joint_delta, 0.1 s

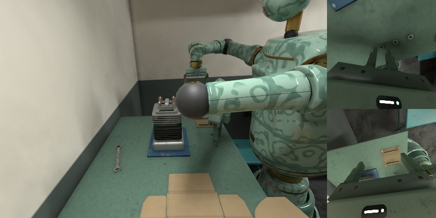R joints 123 68 -106 126 -115 109 -77, 398 -296 181, 0 0 -100, -99 -16 0, 104. L joints 96 10 -103 124 -130 96 61, 297 2 51, 0 0 -100, -41 -91 0, 24. Torso joints 281. Base. Camera 380 678 458, 20 -90 -38, -98 -19 -6

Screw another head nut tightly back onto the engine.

L494500495496494496502500 B500500500
